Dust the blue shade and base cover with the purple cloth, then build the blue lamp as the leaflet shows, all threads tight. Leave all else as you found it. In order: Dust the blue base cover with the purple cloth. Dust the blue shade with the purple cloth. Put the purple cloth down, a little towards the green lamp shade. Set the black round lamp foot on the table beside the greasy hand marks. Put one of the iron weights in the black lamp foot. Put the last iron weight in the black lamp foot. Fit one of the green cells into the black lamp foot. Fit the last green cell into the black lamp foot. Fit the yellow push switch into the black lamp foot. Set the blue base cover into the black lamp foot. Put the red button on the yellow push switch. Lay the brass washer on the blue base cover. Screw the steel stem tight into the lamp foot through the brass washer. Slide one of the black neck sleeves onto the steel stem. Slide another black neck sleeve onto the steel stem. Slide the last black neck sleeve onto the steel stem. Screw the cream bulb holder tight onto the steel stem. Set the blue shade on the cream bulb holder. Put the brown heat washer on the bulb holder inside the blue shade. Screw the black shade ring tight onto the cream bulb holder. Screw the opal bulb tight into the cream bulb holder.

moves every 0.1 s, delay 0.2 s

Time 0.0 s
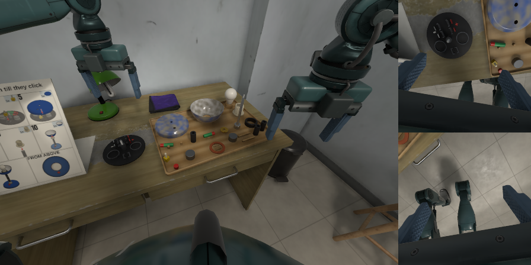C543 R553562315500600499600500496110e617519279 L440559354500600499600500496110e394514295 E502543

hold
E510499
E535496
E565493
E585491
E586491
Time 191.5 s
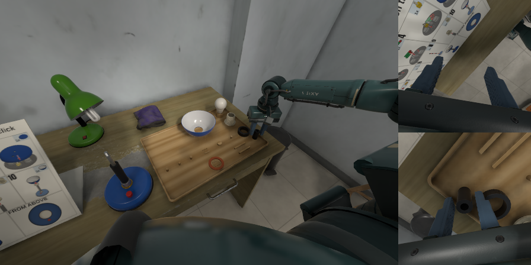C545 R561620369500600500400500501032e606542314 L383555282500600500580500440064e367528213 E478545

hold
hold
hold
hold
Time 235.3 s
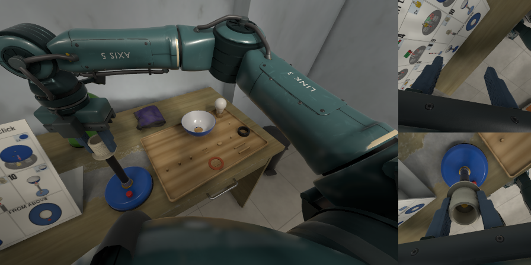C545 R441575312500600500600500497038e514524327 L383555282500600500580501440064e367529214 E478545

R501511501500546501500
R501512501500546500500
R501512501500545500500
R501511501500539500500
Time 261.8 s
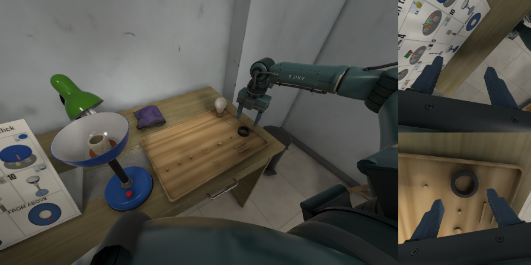C545 R550608377499600500578501438066e598540321 L383555282500600500580500440064e367528213 E478545

R500522501500479500500
R501526500500489500500
R500524500
R499521500
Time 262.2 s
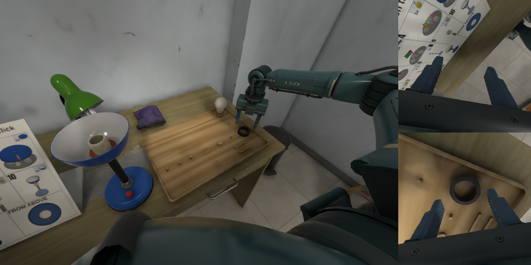C545 R550616377500600500593500463066e597542321 L383555282500600500580500440064e367528213 E478545

R500516500
R501511500
R500506500
R499502500500500500460
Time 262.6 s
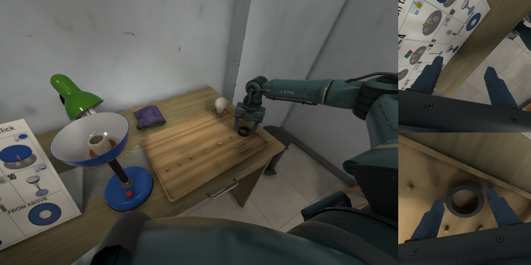C545 R550624377500600500594500465066e596545322 L383555282500600500580500440064e367528213 E478545

R500500500500500500460
R500500500500500500460
R500500500500500500460
R500500500500500500490
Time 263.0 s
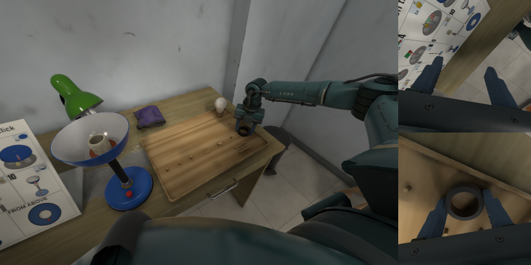C545 R550625377500600500594500465053e595546322 L383555282500600500580500440064e367528213 E478545

R500500500500500500490
R500500500500500500490
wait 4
R500486500e501493500
R497473499500499500500e503486499
R483467490500492500500e501487500
R469469480499486499500
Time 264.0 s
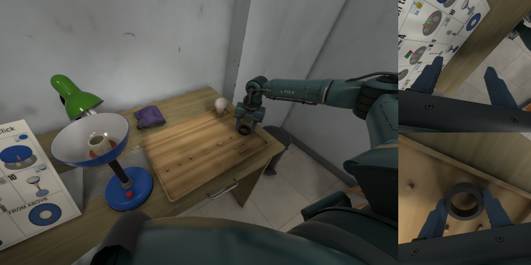C545 R550621377500600500594500465052e596545322 L383556282500600500580500440064e367529213 E478545

R461468477500483500500
R459469475500481500500
R459469475499481500500
R458469475499481500500
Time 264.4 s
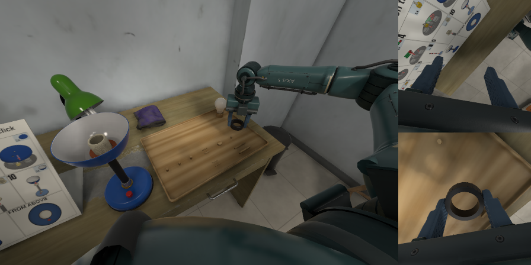C545 R536607369500600501599500486052e595540323 L383555282500600500580500440064e367528213 E478545

R458470476500481500500
R459470476500482500500e475484512
R459469475499482500500
R458469475499481500500
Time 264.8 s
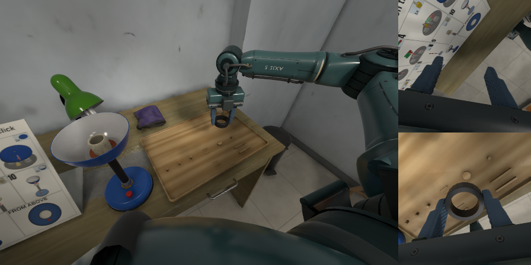C545 R517593358500600500599500515052e587535328 L383555282500600500580500440064e367528213 E478545

R458469475500481500500
R458469475500481500500
R459470476500482500500
R458469476500481500500e461481504
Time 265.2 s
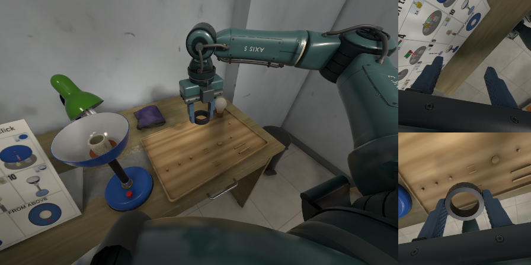C545 R498579347501600500590499543052e574528333 L383555282500600500580500440064e367528213 E478545

R459469476499481500500e460480501
R459469475499481500500
R459470475500482501500
R458469475500482501500
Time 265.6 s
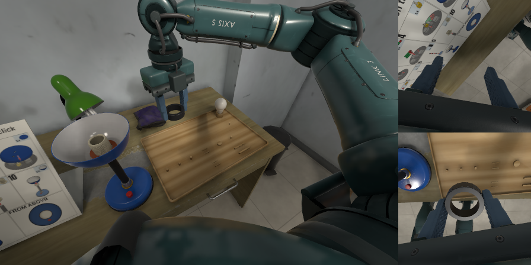C545 R480566336501600499574500567052e556521335 L383556282500600500580500440064e367529213 E478545

R459469476500481500500
R458469475500481500500
R458470475500482500500
R459473475500482500500
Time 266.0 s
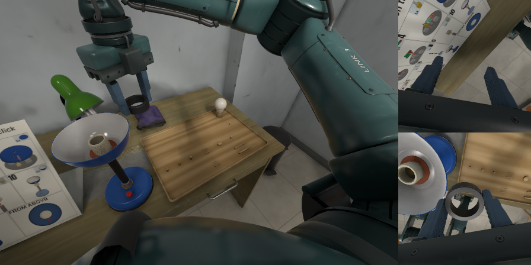C545 R461552325501600500551500586052e536514331 L383556282500600500580500440064e367529213 E478545

R462491477500483501500
R468512481500485501500e471503486
R481533490500491501500
R494545497
